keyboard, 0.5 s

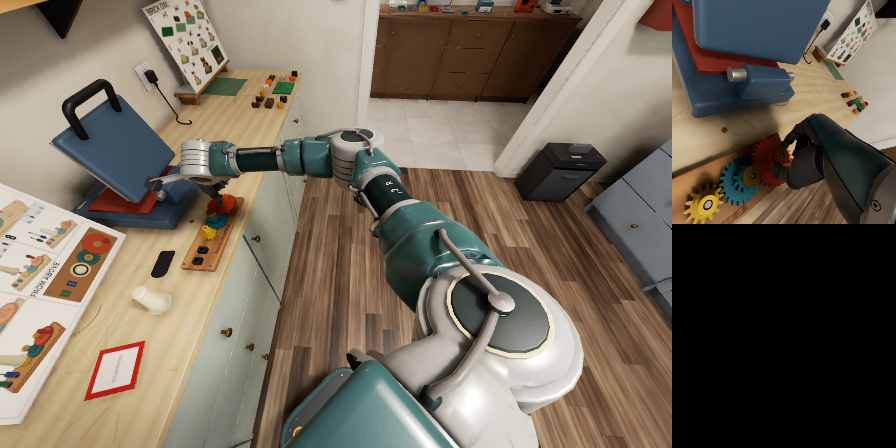R -345 506 477, 0 100 1, -51 -1 86, 12, tips 15 30 124, 15 71 126, 6 43 73, -10 40 66, -21 39 60. Base. Camera 572, 0 80 60, 100 0 0

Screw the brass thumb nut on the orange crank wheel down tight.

> e14 x12 thumb 3 21 -9 index 5 -25 -9 middle 0 0 -2 ring 0 0 -3 little 0 1 -3
